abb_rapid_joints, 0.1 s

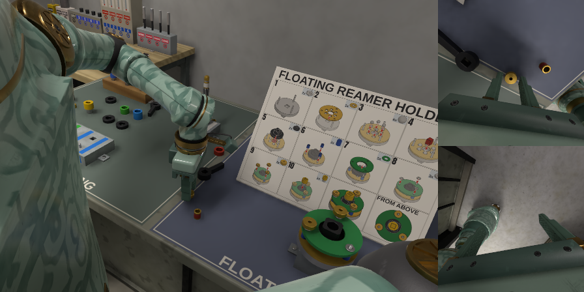R joints 92 -13 75 117 38 132 27, 320 -477 224, 0 0 -100, 0 -100 0, 110. L joints 36 70 -56 133 95 -104 -112, 302 297 23, -1 0 -100, -40 -92 0, 34. Torso joints 383. Base. Camera 221 -260 526, 21 81 -55, 98 -19 8
T_ROB_R: MoveAbsJ [92.0,-12.8,74.7,117.2,37.9,131.5,27.5], vmax, fine, tool0;
T_ROB_R: g_MoveTo 110.0;
T_ROB_L: MoveAbsJ [36.2,70.2,-56.0,133.4,94.9,-104.0,-112.4], vmax, fine, tool0;
T_ROB_L: g_MoveTo 33.7;
Set_torso [382.5];
Set_base [0.0,0.0,0.0];

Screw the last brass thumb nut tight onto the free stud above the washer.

T_ROB_L: MoveAbsJ [35.8,70.0,-56.1,133.1,94.0,-103.5,-112.8], vmax, fine, tool0;
